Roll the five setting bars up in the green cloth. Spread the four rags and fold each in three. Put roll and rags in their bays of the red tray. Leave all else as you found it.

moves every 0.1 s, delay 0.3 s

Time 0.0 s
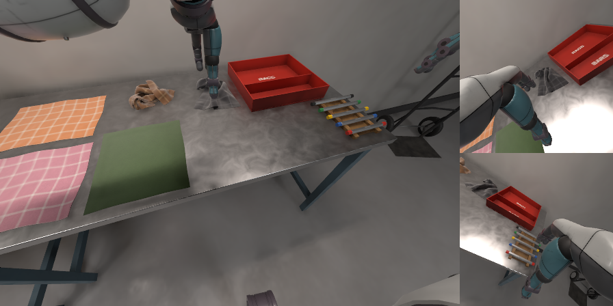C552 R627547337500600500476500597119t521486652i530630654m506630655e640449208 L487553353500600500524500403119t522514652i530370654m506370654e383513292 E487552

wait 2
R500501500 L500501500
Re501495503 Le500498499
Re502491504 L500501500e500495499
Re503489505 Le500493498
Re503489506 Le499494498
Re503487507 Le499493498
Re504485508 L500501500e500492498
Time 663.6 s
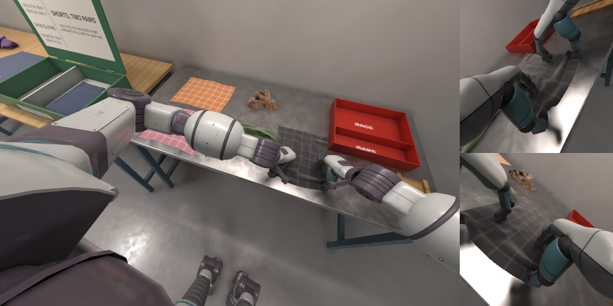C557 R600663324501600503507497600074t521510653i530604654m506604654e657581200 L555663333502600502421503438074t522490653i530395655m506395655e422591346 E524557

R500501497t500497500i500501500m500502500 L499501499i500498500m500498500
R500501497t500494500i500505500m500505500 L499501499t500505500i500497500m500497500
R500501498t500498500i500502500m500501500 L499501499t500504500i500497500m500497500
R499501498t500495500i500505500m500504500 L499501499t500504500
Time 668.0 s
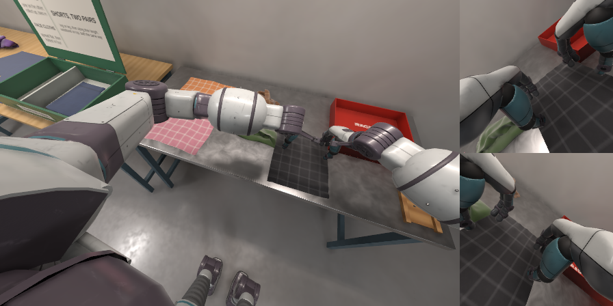C557 R606651351500600501517499599051t521523654i530593655m506594654e654582221 L567651364500600501452501412050t522477653i530407655m506407655e438587351 E524557

R501513503 L501513504
R500512501 L500512501
R500510500 L500510500
R500509500 L500508500
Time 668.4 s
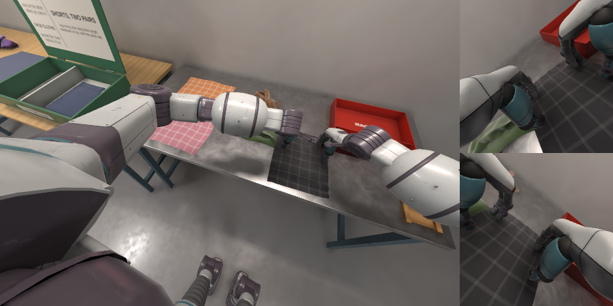C557 R607659355500600501518499598051t521523654i530593655m506594654e652586224 L568659369501600501455501411050t522477653i530407655m506407655e440590350 E524557

R500507499 L500506500
R500505500 L500505499
R500503500 L500503499
hold
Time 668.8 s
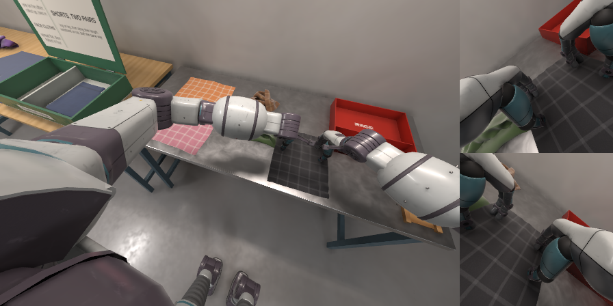C557 R607663355500600501518499598051t521523654i530593655m506594654e651588224 L568663369501600501455502411050t522477653i530407655m506407655e440592349 E524557

Rt500500499 Lt500501500
Rt500501500i500499500
Rt501506499i500495499m500498500 Lt500494499i500505499m500503499
Rt501513498i500491498m500496499 Lt501487499i500509499m500505499
Rt502519497i500488498m500494499 Lt502482497i500512498m500506498
Rt502523495i500486497m500492498 L500502501501500500500t502477495i500515497m500509498
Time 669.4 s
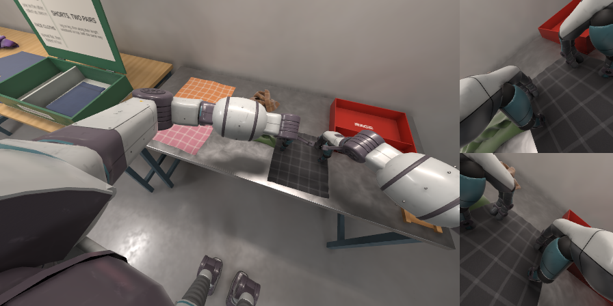C557 R607663355500600501518499598050t521523653i530593655m506594654e651588225 L568663369501600501455501411049t521476653i530407655m506407655e440592349 E524557

Rt501516497i500490498m500493499 Lt501485496
Rt500505500i500495500 Lt500496500i500504500m500505500
Rt499496502i500500501m500498501 Lt499505502i500498501m500502501
Rt499494502i500502501 Lt499507503i500496502
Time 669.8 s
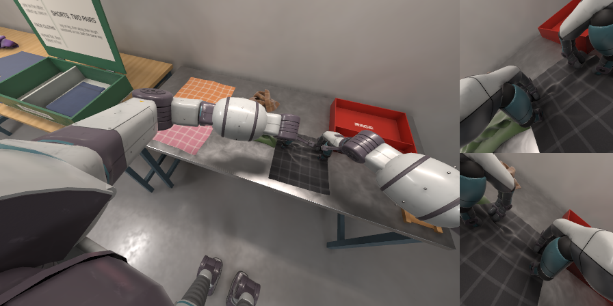C557 R607664355500600501518499598024t523540650i530581653m506588653e651588224 L568663369501600501455502411023t523459650i530419652m506414653e440592349 E524557

Rt499491502i500506501m500501501 Lt499510503i500494502m500498502
Rt499487502i500509502m500503501 Lt499512503i500492502m500495501
Rt499487502i500509502m500504501 Lt499512502i500492501m500495501
Rt500488502i500507501 Lt500511501i500493501
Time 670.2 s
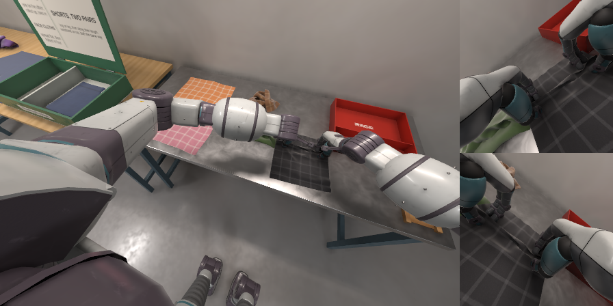C557 R607664355500600501518499598015t522545650i530576652m506583653e651588224 L568664369501600502455502411015t522456650i530423652m506418653e440593348 E524557

Rt500491502i500505501 Lt500510501
Rt500493501 Lt500509501i500499500
Rt500494501
Ri500499500
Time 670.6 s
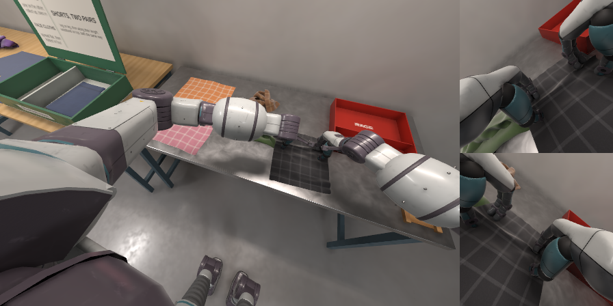C557 R607663355500600501518499598034t521532652i530585654m506586654e651588224 L568663369501600502455502411033t521467652i530414654m506414654e440592349 E524557

Rt501500500 Lt500501500i500499500
Rt501508499i500494499m500498500 Lt501491499i500504499m500503499
Rt501516497i500490498m500496499 Lt502481496i500511498m500506498
Rt502522495i500487497m500494498 Lt503472493i500517496m501509497
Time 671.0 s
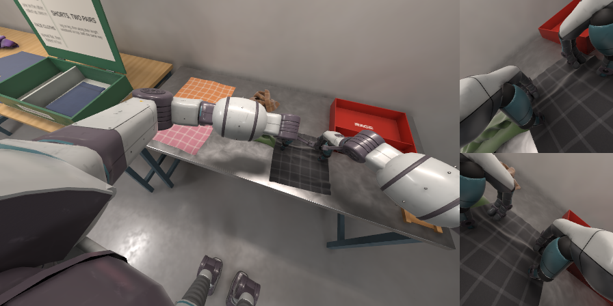C557 R607663355500600501518499598040t521527653i530588655m506587654e651588225 L568663369501600502455502411039t521473653i530413654m506413654e440592349 E524557

Rt502525492i500485495m500491497 Lt503473491i500517495m501509497
Rt502516495i500490497m500493498 Lt501483495i500511497m500507499
Rt500505499i500496499m500496500 Lt500496500i500504500
Rt500498502i500500501 Lt500501501i500502500m500501501
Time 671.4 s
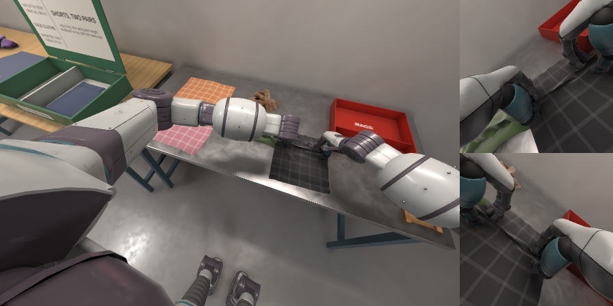C557 R607664355500600501518499598015t523544650i530577652m506582653e651588224 L568664369501600502455502411008t523452648i530426651m506420652e440592348 E524557

Rt499496502i500500501m500500501 Lt500503502i500502500m500501501
Rt499496502m500499501 Lt500504502i500501500
Rt499497502i500500501 Lt499506502i500499501m500500501
Rt500499501m500498500 Lt499511504i500493503m500497502
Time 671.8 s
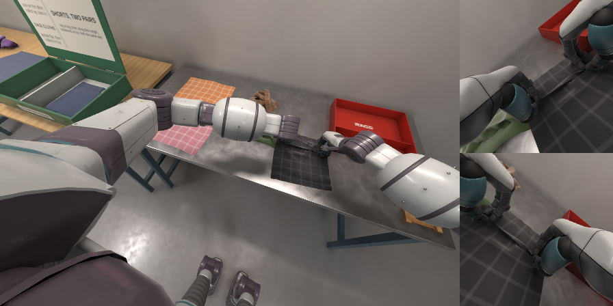C557 R607664355500600501518499598001t523553648i530571651m506577652e651588224 L568663369501600502455502411000t523447648i530428652m506425652e440593348 E524557

Rt501505499i500496499m500497499 Lt499509504i500492503
Rt500504500i500497500m500497500 Lt500502501i500496501m500498501
Rt500501500i500499500m500499500 Lt500494499i500503499m500502500
Rt500502500i500498500m500499501 Lt501491498i500506498m500504499
Rt500504499i500496499m500498500 Lt501486496i500509498m500505498
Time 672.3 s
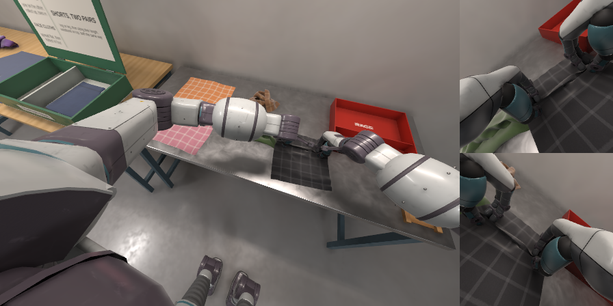C557 R607664355500600501518499598003t522550650i530571652m506575653e651588224 L568663369501600502455502411013t522457652i530424654m506423654e440592349 E524557

Rt500506499i500495499m500497500 Lt502483494i499511497m500506498
Rt501512495i500491497m500495498 Lt502481492i499512495m500507497
Rt502516494i500488496m500494498 Lt502481492i499513495
Rt502518493i499486495m501494498 Lt503479491i500515494m500505498
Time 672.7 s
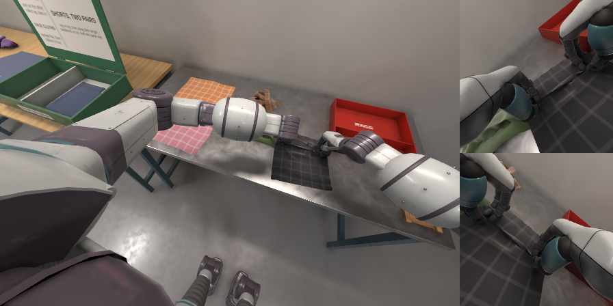C557 R607664355500600501518499598000t522551650i530570653m506573653e651588224 L568663369501600502455502411001t522449651i530428653m506427653e440593348 E524557

Rt503518492i499485494m501495498 Lt503479491i500516494m500504499
Rt503519491i499483493m501495498 Lt503479490i500517494m500504499
Rt503520491i500482493m500495498 Lt503478490m501504499
Li500518494
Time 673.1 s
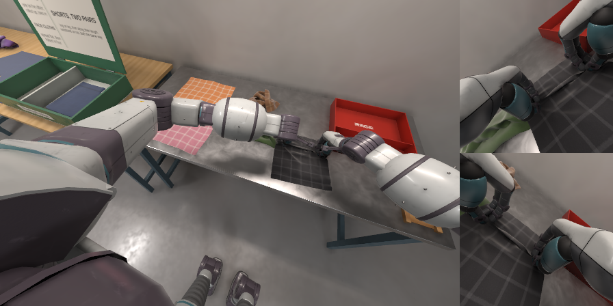C557 R607664355500600501518499598000t522555649i530569653m506567652e651588224 L568663369501600502455502411000t522446650i529428653m506432651e440593349 E524557

Rm500494498 Lt503477490m501504499
Ri498484493 Li499518493m500505498
Rt504519492 Li498518493
Lt503476489i498519493
Rt504519491m500494497 Lm500505498
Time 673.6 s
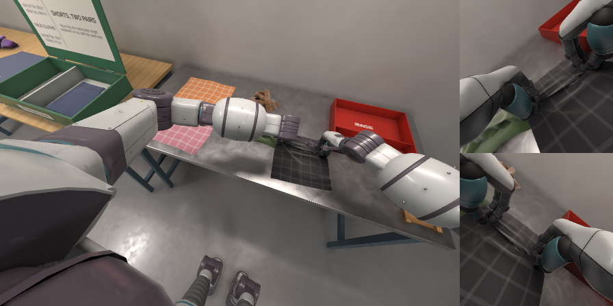C557 R607664355500600501518499598000t521557649i532567653m506567652e651588224 L568663369501600502455502411000t523447651i531428654m507433652e440593349 E524557

Rt504520491i498482492m500493497 Li500519492
Li500519492m500505498
hold
hold
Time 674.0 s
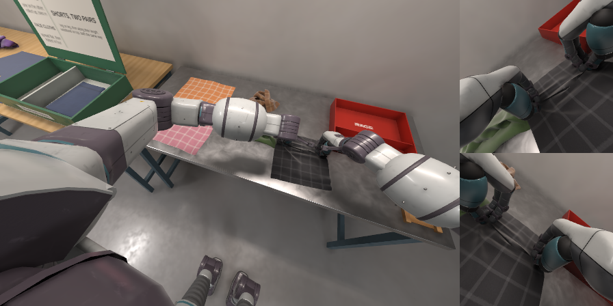C557 R607663355500600501518499598000t521558649i531567653m506567652e651588224 L568663369501600502455502411000t521446651i529428654m506434652e440593349 E524557

Ri500481492
R501500499e502496500 L500500499m501505498
R500498497m501493497 L499497497
R500496496 L499494495
R499494495t504520490m501493497 L498492494t503475489
R499492494 L498491493
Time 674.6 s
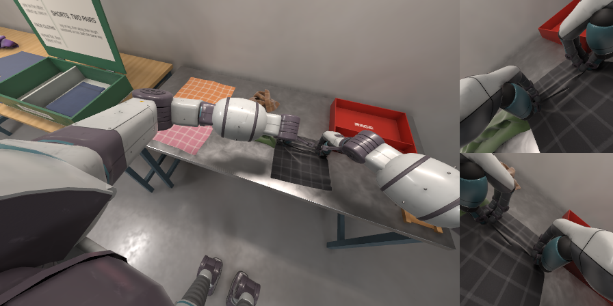C557 R607663355500600501518499598000t520558649i531567654m505566652e651588224 L568663369501600502455502411000t522446651i530429654m506434652e440593349 E524557

R499491493 L497490493i499519492
R499491492 L497489491i499520492m500506498e498493503
R498490491 L497488490
R498488490 L497485488
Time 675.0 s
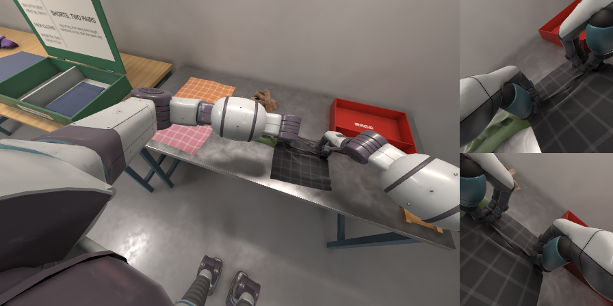C557 R607661352500600501518499598000t521558649i531567654m506565653e652586223 L567660366501600502455502411000t522446651i530429654m506434652e439592349 E524557

R497487489 L496485486t504474488m501506497
R497487488 L496484484
R496488487500500500500 L495485484
R497489487 L496487484
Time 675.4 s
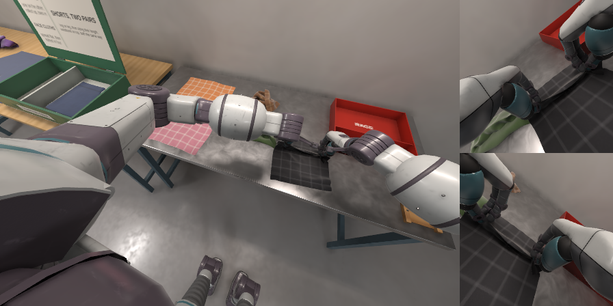C557 R606657349500600501518499598000t521558649i531567654m506565653e654584219 L566655362501600502455502411000t521446651i529428654m505434652e438590349 E524557

R497490487 L496489484e500496502
R497491487501500500500 L496491484
R497492487 L496492485501500500500
R496494487503499499500 L496494484503500499500
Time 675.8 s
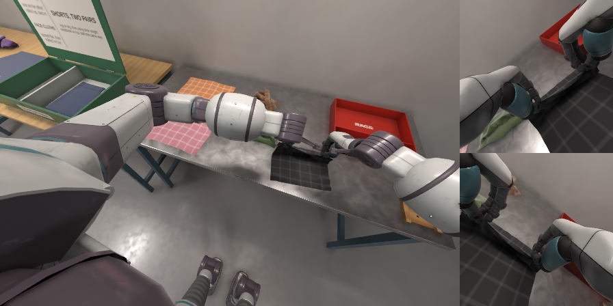C557 R605651344500600502519498598000t521558649i531567654m506565653e655582215 L564649355501600502455502411000t521446651i529428654m506434652e437589350 E524557

R496494486504499499500e504493485 L495495484504499499500
R497496485504499499500 L495497484504499498500
R497497486505499499500 L496498483504499498500
R497501486505499499500 L496501483504499498500e501505497
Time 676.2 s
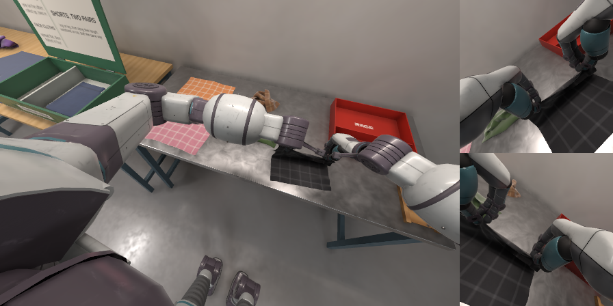C557 R603648338501600504518495598000t521558649i531567654m506565653e657580210 L563645349502600504455505411000t521446651i529428654m506434652e436589350 E524557

R497503486505499500500 L496503483505499498500e502505497
R497505485505499500500 L496506483505499498500
R496508485505499499500 L496510482504498499500
R496509485505499499500 L496511482504498498500
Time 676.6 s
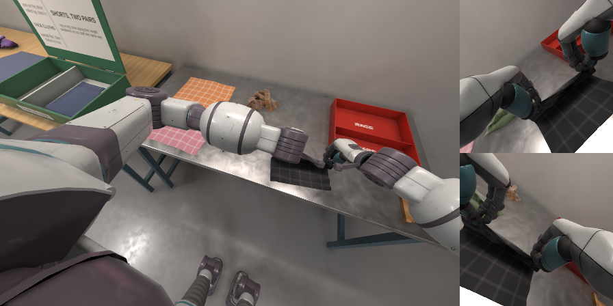C557 R602647332503599511517488598000t521558649i531567654m506565653e658578203 L561644342505599510457511411000t521446651i529428654m506434652e436591349 E524557

R497510486505499499500 L496512483505499498500
R497511486505498500500 L495513484505499498500e502511494
R497511487505498500500 L496513485505499498500
R498510488504499499500 L497512486504499499500
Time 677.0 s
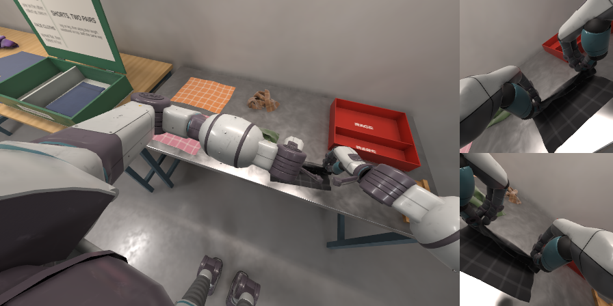C557 R601649327503598519515481597000t521558649i531567654m506565653e658578195 L560647335508598517459519411000t521446651i529428654m506434652e437596346 E524557

R498510489504500499500 L497512487503500499500
R498508490 L497510489503500499500
R498508490503500500500 L497510490503500499500
R498507490503500500500 L498509490503500499500
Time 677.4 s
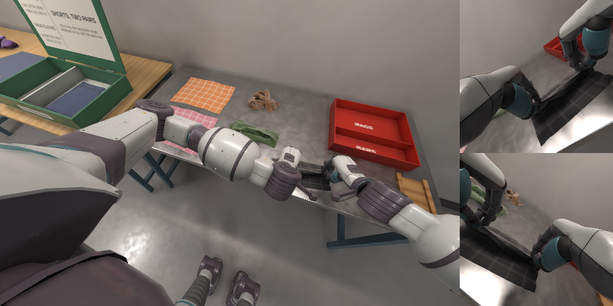C557 R600654322504597525513474596000t521558649i531567654m506565653e657579188 L558653329510597523461526412000t521446651i529428654m506434652e438601343 E524557

R498508490503500500500 L498509490503500499500e502506496
R498507492503500499500 L498508491503500499500e502505497
R498507493503500499500 L498508493502500499500e501505497
R498506494502500500500 L498507494501500499500
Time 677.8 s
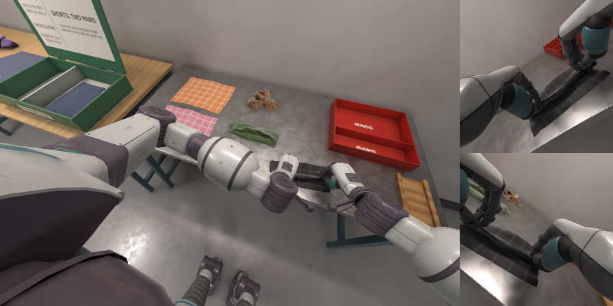C557 R599657318504596529513470595000t521558649i531567654m506565653e656580184 L557656325512596527461530413000t521446651i529428654m506434652e438605341 E524557

R499504496 L499504496501500499500
hold
R500501499
hold
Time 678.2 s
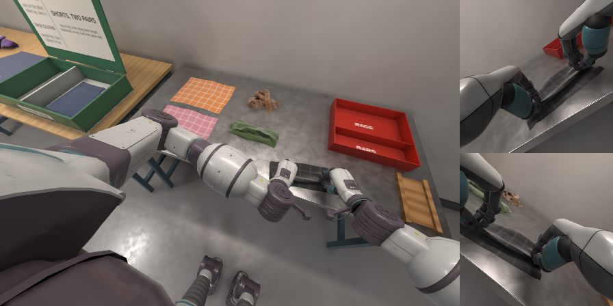C557 R598660315505594533513467593000t521558649i531567654m506565653e655581181 L557659322513594530462533414000t521446651i529428654m506434652e439607340 E524557

hold
R500501498 L499501498
R500501496 L499501496
R499502495 L499502495
R499502494 L499501495
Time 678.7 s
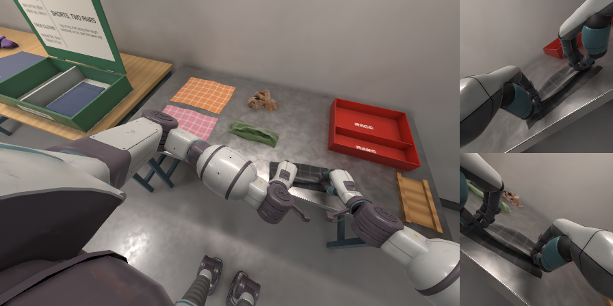C557 R598660314505594533513466593000t521558649i531567654m506565653e655581180 L556660321514594531462534414000t521446651i529428654m506434652e439608339 E524557

R499502494 L499502495
R499501496t504520491 L499502495t504475489
R499500497t503513495i498486495m500497499 L499501497t503482493i500516494m500504499
Rt502498501i498496499m500502501 L499500498t501498499i501507498m500498501
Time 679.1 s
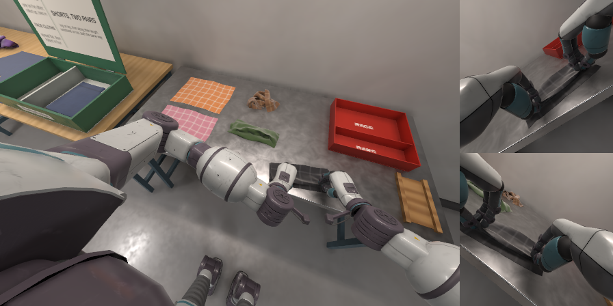C557 R598661312505594533513466593000t521558649i531567654m506565653e655581179 L556661319514594531462534414000t521446651i529428654m506434652e439609338 E524557

R500500499t501486504i499505501m500508502 Lt500510502i501499500m500493502
R500500498t501488503i499502500m500506502 L499500498i500501500m500495502
R499500498t501488502i500505500m500507501 L499500498t499513502i500496501m500493502
R499500498t500496501i500502500m500501500 L499500498t500506501i500498501m500498501
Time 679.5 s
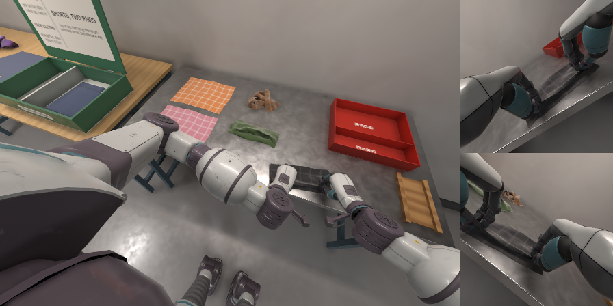C557 R597661310505594533513466593000t520558650i531567654m506565653e655580178 L556661318514594531462534414000t522446651i529428654m506434653e439609338 E524557

Rt500495500i500505500m500504500 Lt500505500i500495500m500496500
R500500499t500498500i500502500m500502500 L500500499t500499500i500499500m500500499
R500500498t500495500i500505500m500505500 L500500498t500503500i500496500m500496500
Rt500498500i500502500m500501500 L499500498t500501500i500499500m500499500e503499501
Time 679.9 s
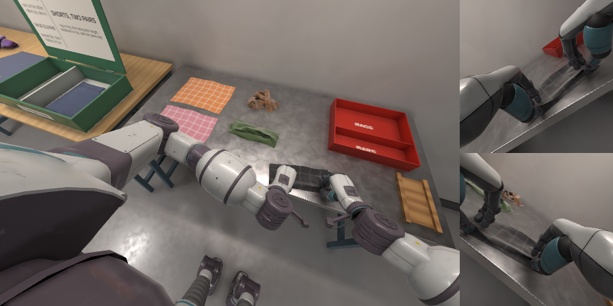C557 R597661310505594533513466593007t521544653i530572654m506572654e655580177 L555661317514594531462534414012t521459653i530427655m506426655e439610338 E524557

R499499498t500495500i500504500m500504500 L499499498t500504500i500496500m500495500e502498501
R499499498t500493500i500506500m500506500 L499499499t500507500i500494500m500493500e502499500
R499499497i500507500m500507500 L499499497i500494500
R498499496 L498499495
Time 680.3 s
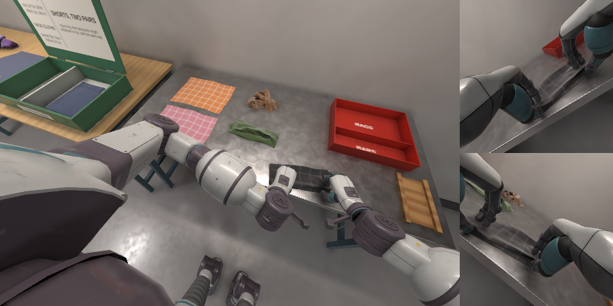C557 R597661309505594533513466593015t521540653i530576654m506576654e655580177 L555661316514594531462534414017t521460653i530423655m506424655e439610338 E524557

R497496494 L497496494
R497496493 L497496493
R497496494 L497496494
R498495495 L498495495
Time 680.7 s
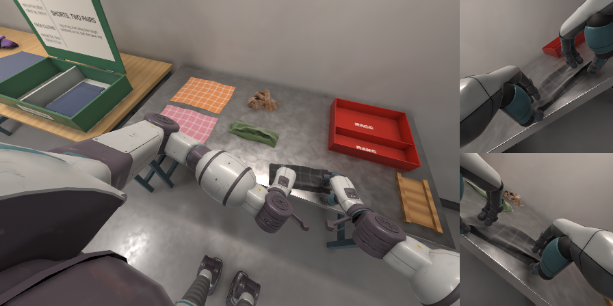C557 R597661308505594533513466593027t521534653i530582654m506582654e655579176 L555661315514594531462534414029t521466653i530418655m506417655e440610337 E524557

R498493497 L498493497
R499491498499500500500 L499491498499500501500
R500488499497500500500 L500488499497500502500e503494504
R500486499495500501500 L500486499496500502500e503493505
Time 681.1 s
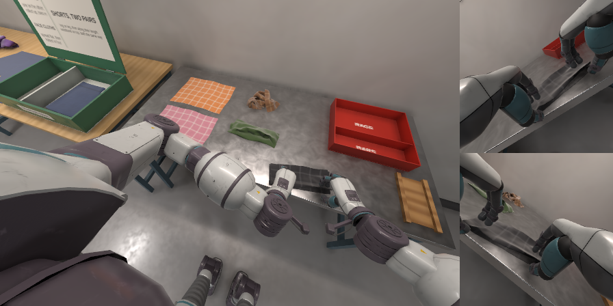C557 R595659305505594533513466593029t521533653i530583654m506583654e655578175 L553659313514594531462534414030t521467653i530417655m506417655e440611337 E524557

R500485500494500501500 L500485500495500502500e502493505
R499484500494500501500 L500484500494500503500e502494505
R499481500494500501500 L500481501494500503500e503492506
R500481501494500501500 L500480501495500503500e503492505
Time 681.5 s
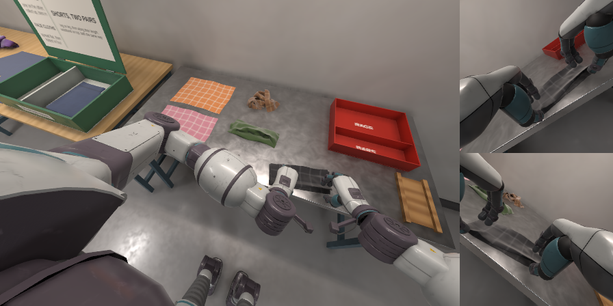C557 R595654305504595530513470594029t521533653i530583654m506583654e657575175 L553654312512595528461531413030t521467653i530417655m506417655e440609338 E524557

R501479503493500501500 L501478502494500503500e503491506
R501475504493500501500 L502475504494501503500e503489508
R502473505492500501500 L502473505493502503500e503487509
R503472505492500501500 L502472506493502503500e503486509
